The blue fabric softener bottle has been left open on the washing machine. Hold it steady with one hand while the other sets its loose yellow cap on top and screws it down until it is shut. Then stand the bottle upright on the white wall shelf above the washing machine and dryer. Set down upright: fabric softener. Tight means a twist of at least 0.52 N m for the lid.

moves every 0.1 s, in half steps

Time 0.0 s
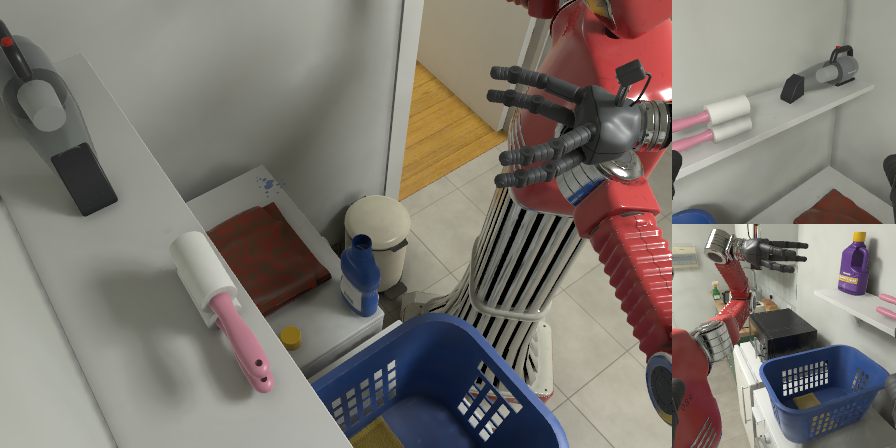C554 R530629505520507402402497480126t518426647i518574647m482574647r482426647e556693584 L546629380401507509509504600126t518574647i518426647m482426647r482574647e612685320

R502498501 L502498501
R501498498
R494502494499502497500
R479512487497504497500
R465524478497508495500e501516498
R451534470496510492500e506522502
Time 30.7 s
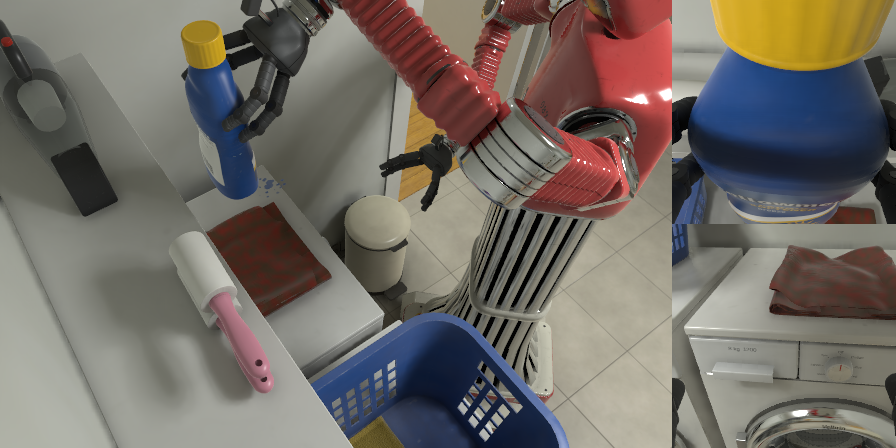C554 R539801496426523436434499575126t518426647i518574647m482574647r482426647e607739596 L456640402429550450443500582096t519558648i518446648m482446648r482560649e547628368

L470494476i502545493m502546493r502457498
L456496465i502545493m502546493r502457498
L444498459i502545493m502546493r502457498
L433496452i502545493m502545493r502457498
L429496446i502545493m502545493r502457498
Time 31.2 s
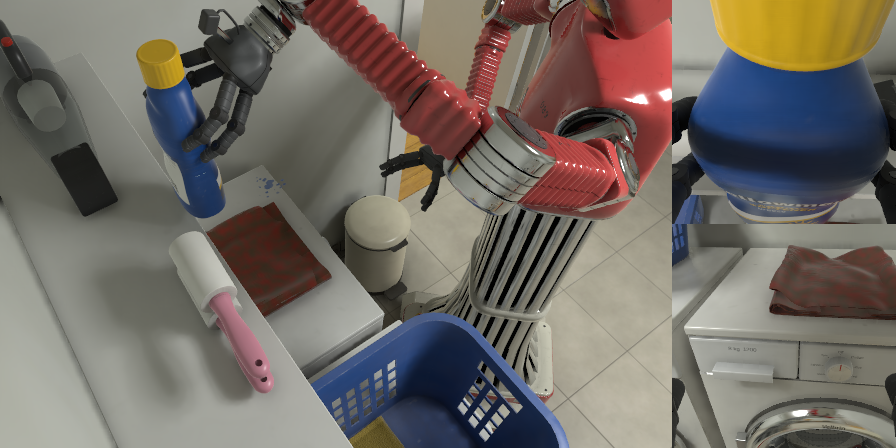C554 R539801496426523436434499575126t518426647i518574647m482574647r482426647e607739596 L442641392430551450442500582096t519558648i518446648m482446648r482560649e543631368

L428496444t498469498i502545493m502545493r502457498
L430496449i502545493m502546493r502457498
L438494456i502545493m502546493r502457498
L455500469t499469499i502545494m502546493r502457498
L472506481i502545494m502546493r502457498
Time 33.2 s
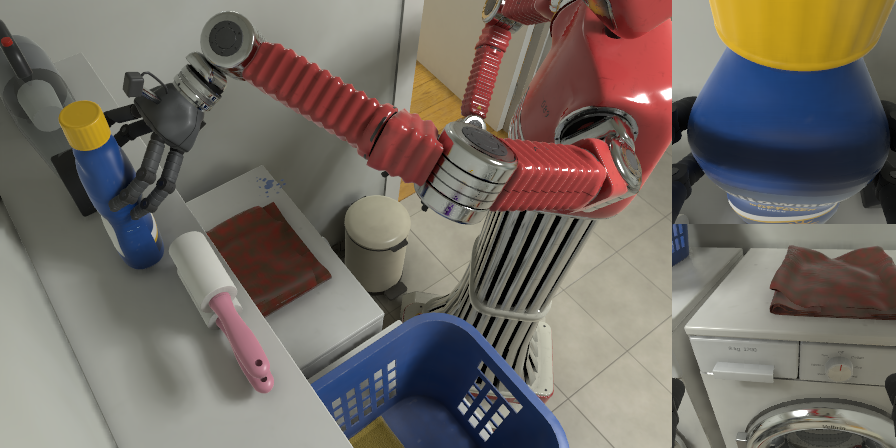C554 R539801496426523436434499575126t518426647i518574647m482574647r482426647e607739596 L422650377429550450443500582096t519558647i518446647m482446647r482559649e535639371

Li502545493m502546493r502458498
L499506502t499484501i501524500m501524500r501479502
Lt500499500i500500501m500500501r500500501
Lt500501500i500499500m500499500r500501500
hold
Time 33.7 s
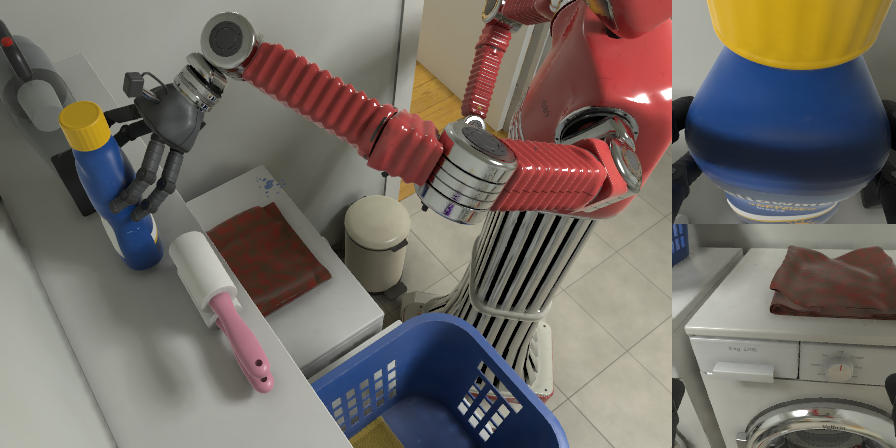C554 R539801496426523436434499575126t518426647i518574647m482574647r482426647e607739596 L422650377429550450443499582101t519560647i518443648m482443648r482562649e535639371

Lt499500500i500501500m500501500r500500501
Lt499500500
Lt499504500i500498501m500498501r500504501
Lt499509500i500491500m500491500r500507499
Lt500510500i500488500m500487500r500508498
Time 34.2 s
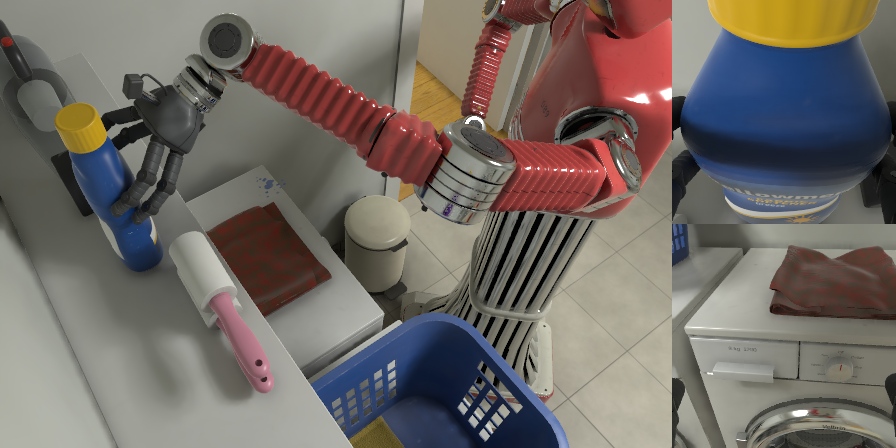C554 R539801496426523436434499575126t518426647i518574647m482574647r482426647e607739596 L422651377429550450443500582112t518565647i518437648m482438648r482566650e535640371

Lt500506499i500490499m500491499r500507497
Lt500501500i500497499m500497499
hold
L503494499t500499500r500502499
L502490501t500499500
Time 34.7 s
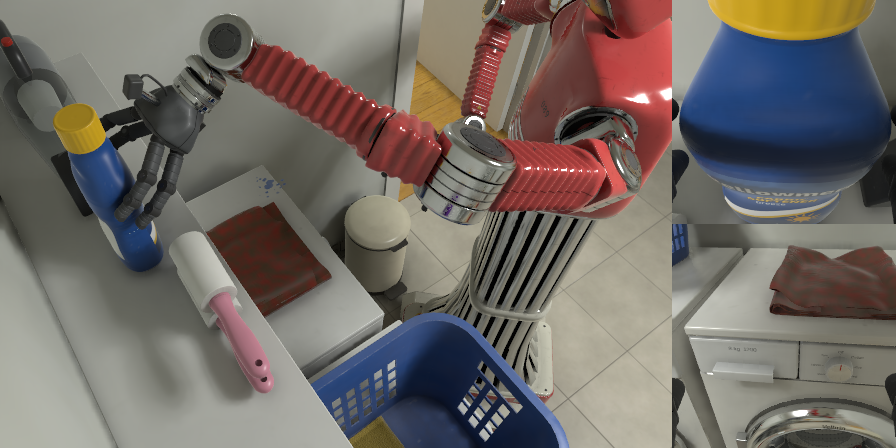C554 R539801496426523436434499575126t518426647i518574647m482574647r482426647e607739596 L422651377429550450443500582125t518571647i518430647m482430647r482573647e535640371

L511488506t500503500i500496500m500496500
L525490514t500504500
L542492526
L559490539
L572490550
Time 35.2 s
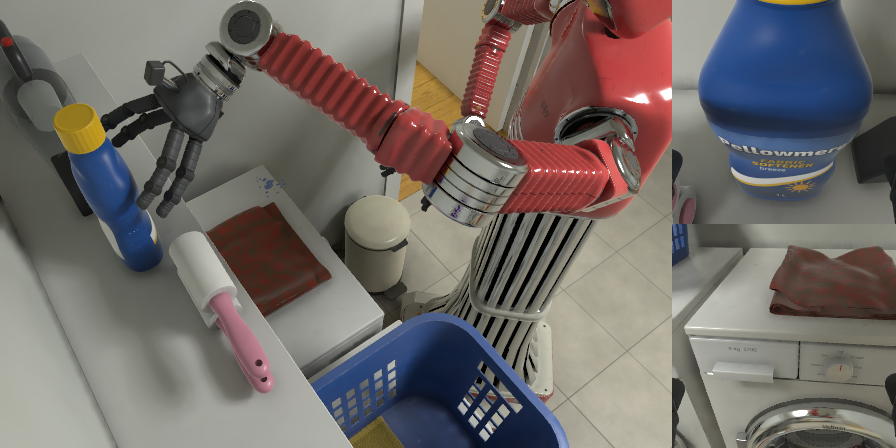C554 R539801496426523436434499575126t518426647i518574647m482574647r482426647e607739596 L430650383429550450443500582126t518574646i518426646m482426647r482574647e538637368

L583488555
L585490556
L576490551e525478495
L562492543e519480500
L547494531e512486502
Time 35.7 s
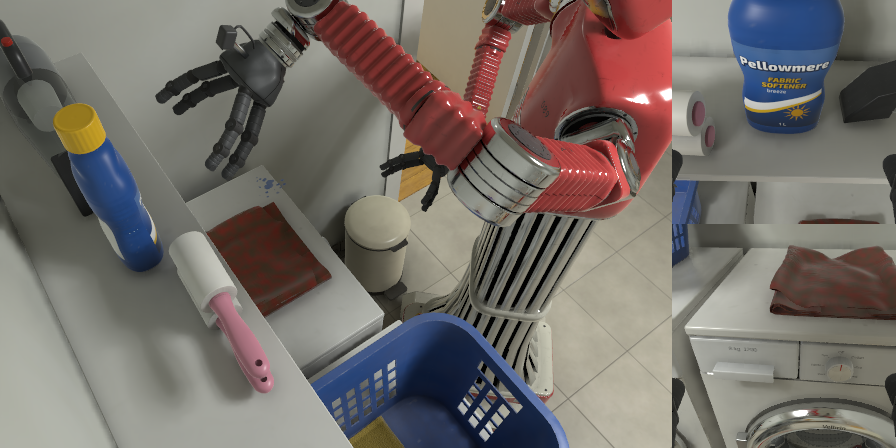C554 R539801496426523436434499575126t518426647i518574647m482574647r482426647e607739596 L449647396429550451443500582126t518574646i518426646m482426647r482574647e545632365

L528496517
L513498506
hold
hold
hold
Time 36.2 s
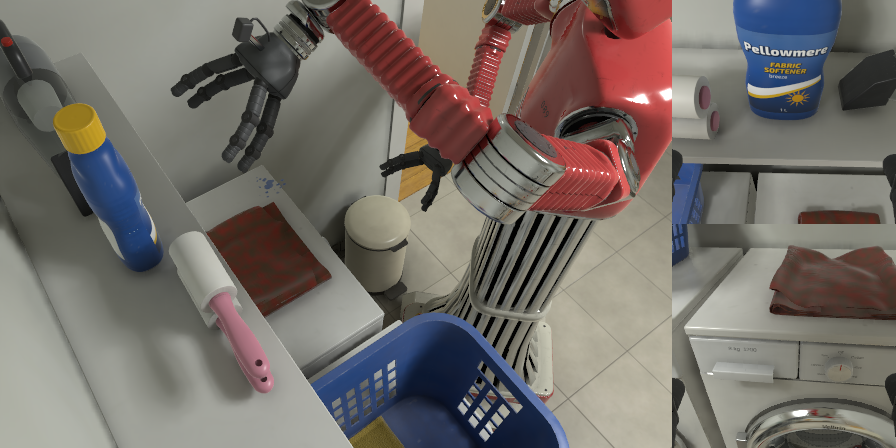C554 R539801496426523436434499575126t518426647i518574647m482574647r482426647e607739596 L453647399429550450443500582126t518574646i518426646m482426647r482574647e546631365

hold
hold
hold
hold
hold
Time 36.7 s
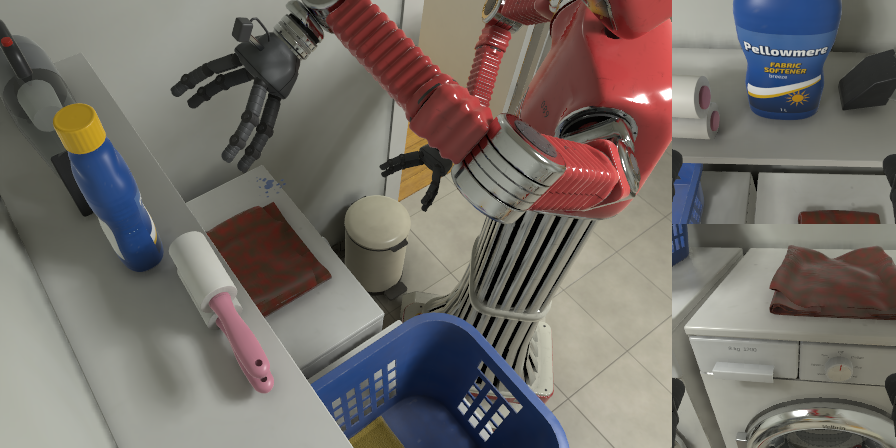C554 R539801496426523436434499575126t518426647i518574647m482574647r482426647e607739596 L453647399429550450443500582126t518574646i518426646m482426647r482574647e546631365

done
